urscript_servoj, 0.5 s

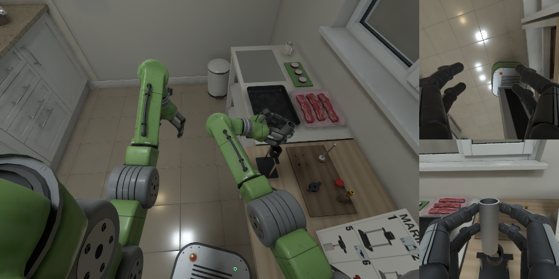R joints -34 2 70 18 61 127 -41, 570 -154 290, 35 -90 -27, -93 -36 -1, 26, tips 18 -21 146, 18 21 146, -18 21 146, -18 -21 146. L joints 10 -10 84 40 62 -150 142, 512 275 243, 0 0 -100, 0 -100 0, 80, tips 18 48 147, 18 -48 147, -18 -48 147, -18 48 147. Torso joints 759. Base. Camera 103 18 834, 55 13 -82, 22 -97 0
servoj([-0.5902, 0.0306, 1.2168, 0.3151, 1.0630, 2.2212, -0.7136]) # right
rq_move(202) # right
set_thumb([0.018, -0.021, 0.146]) # right
set_index([0.018, 0.021, 0.146]) # right
set_middle([-0.018, 0.021, 0.146]) # right
set_ring([-0.018, -0.021, 0.146]) # right
servoj([0.1760, -0.1778, 1.4588, 0.7050, 1.0766, -2.6179, 2.4730]) # left
rq_move(94) # left
set_thumb([0.018, 0.048, 0.147]) # left
set_index([0.018, -0.048, 0.147]) # left
set_middle([-0.018, -0.048, 0.147]) # left
set_ring([-0.018, 0.048, 0.147]) # left
set_torso([0.759])
set_base([0.000, 0.000, 0.0000])

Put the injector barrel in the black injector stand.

servoj([-0.6420, 0.0118, 1.0718, 0.3034, 0.8401, 2.1839, -0.5815]) # right
rq_move(232) # right
set_thumb([0.018, -0.011, 0.142]) # right
set_index([0.018, 0.007, 0.141]) # right
set_middle([-0.018, 0.007, 0.141]) # right
set_ring([-0.018, -0.007, 0.141]) # right
servoj([0.1761, -0.1803, 1.4867, 0.6817, 1.0790, -2.6207, 2.4753]) # left
rq_move(95) # left
set_index([0.018, -0.047, 0.147]) # left
set_middle([-0.018, -0.047, 0.147]) # left
set_ring([-0.018, 0.048, 0.146]) # left
set_torso([0.754])
set_base([0.000, 0.000, 0.0003])
